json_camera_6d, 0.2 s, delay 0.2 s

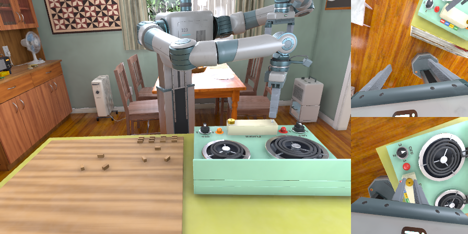R 377 -16 892, 4 92 40, -48 37 -80, 26. L 486 -320 1109, 5 91 40, -88 23 -41, 128. Base. Camera 507, -5 -91 -40
{"right": {"position": [0.377, -0.016, 0.892], "rotation": [0.877, 0.155, -0.454, -0.478, 0.367, -0.798], "gripper": 0.026}, "left": {"position": [0.486, -0.320, 1.109], "rotation": [0.466, 0.334, -0.820, -0.883, 0.231, -0.408], "gripper": 0.128}, "base": [0.000, 0.000, 0.000]}

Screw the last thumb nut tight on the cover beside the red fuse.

{"right": {"position": [0.380, -0.014, 0.893], "rotation": [0.878, 0.149, -0.454, -0.476, 0.369, -0.799], "gripper": 0.001}, "left": {"position": [0.486, -0.320, 1.109], "rotation": [0.466, 0.334, -0.820, -0.883, 0.231, -0.408], "gripper": 0.128}, "base": [0.000, 0.000, 0.000]}
